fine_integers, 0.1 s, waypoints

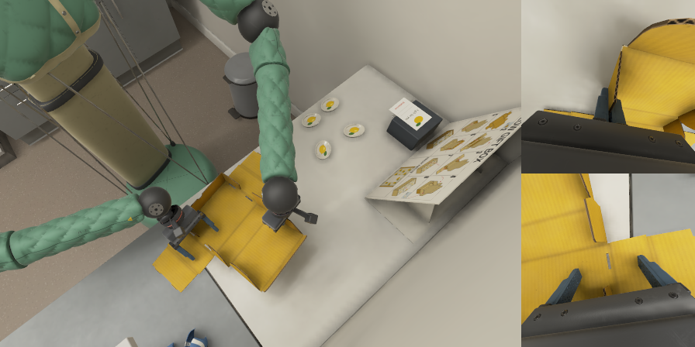R 611 -162 19, 59 -2 -81, -4 -100 -1, 101. L 788 25 77, 0 0 -100, -6 -100 0, 2. Base. Camera 961 -180 967, -32 29 -90, 81 58 -10
61139,-16154,1885,29822,-689,9648,10117,78840,2481,7667,-31359,991,79,214,0,0,0

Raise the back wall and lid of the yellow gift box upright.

60988,-16286,894,29638,-772,9879,10110,77226,2507,9611,-31337,987,-2540,3,-6,-5,-4
